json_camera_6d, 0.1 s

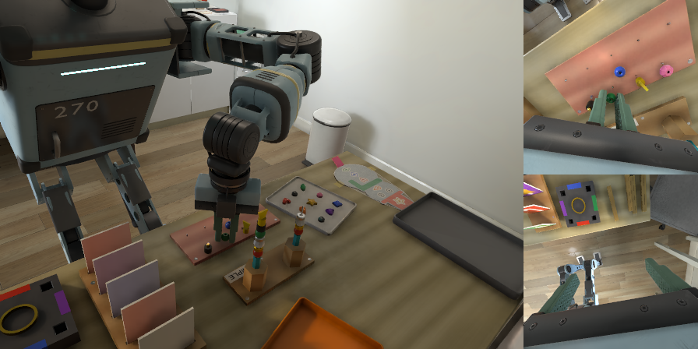R -475 -44 413, -9 83 55, -74 31 -60, 110. L -69 115 691, -10 83 55, 99 9 4, 15. Base. Camera 507, 9 -83 -55
{"right": {"position": [-0.475, -0.044, 0.413], "rotation": [0.669, 0.459, -0.585, -0.737, 0.310, -0.601], "gripper": 0.110}, "left": {"position": [-0.069, 0.115, 0.691], "rotation": [0.014, -0.547, 0.837, 0.995, 0.093, 0.045], "gripper": 0.015}, "base": [0.000, 0.000, 0.000]}

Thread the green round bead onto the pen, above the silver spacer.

{"right": {"position": [-0.475, -0.044, 0.413], "rotation": [0.669, 0.458, -0.585, -0.737, 0.310, -0.601], "gripper": 0.110}, "left": {"position": [-0.063, 0.084, 0.669], "rotation": [-0.004, -0.548, 0.836, 0.995, 0.084, 0.059], "gripper": 0.012}, "base": [0.000, 0.000, 0.000]}
